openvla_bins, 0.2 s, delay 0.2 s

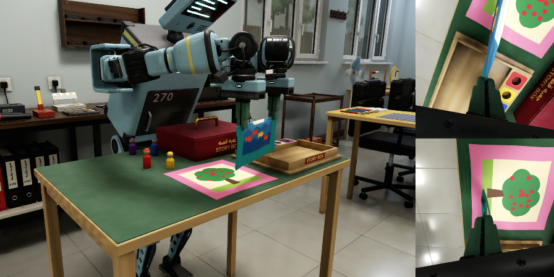R 95 -39 916, 0 97 23, -81 -14 57, 3. L 211 -75 1076, -1 97 23, -81 -15 57, 3. Base. Camera 343, 1 -97 -23

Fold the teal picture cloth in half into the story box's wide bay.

128 128 128 128 128 128 12 128 128 128 128 128 128 12 128 128 128
